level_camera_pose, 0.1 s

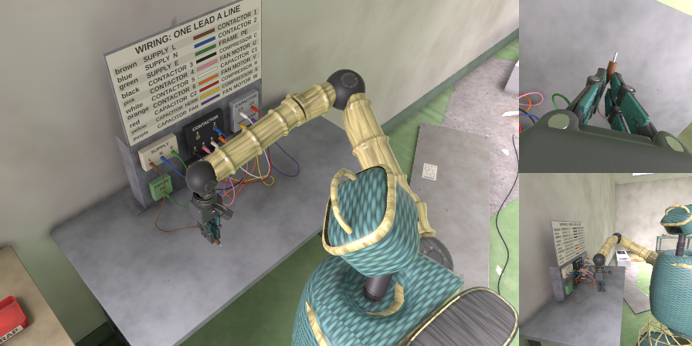R -148 1091 814, 1 100 -3, -74 -1 -67, 10. Base. Camera 1193, 0 72 70, 100 0 0
R463773454501600497426499433010 B500500500

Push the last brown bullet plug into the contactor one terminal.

R465765455500600497408499462000
